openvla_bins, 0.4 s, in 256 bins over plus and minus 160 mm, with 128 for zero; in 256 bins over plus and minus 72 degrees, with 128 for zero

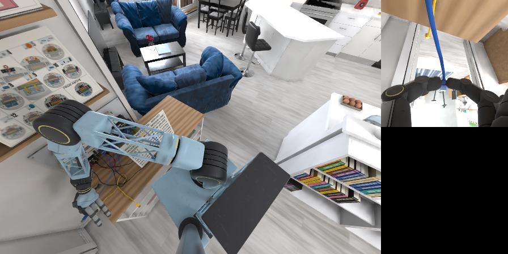R -632 537 782, -12 96 26, 96 18 -22, 7, tips 0 -17 159, 30 126 155, 0 13 161, -30 126 155. Base. Camera 1899, 0 -54 -84

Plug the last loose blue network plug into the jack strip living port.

123 91 118 132 142 143 0 128 128 128 128 128 128 128 128 128 128 128 128 128 128 128
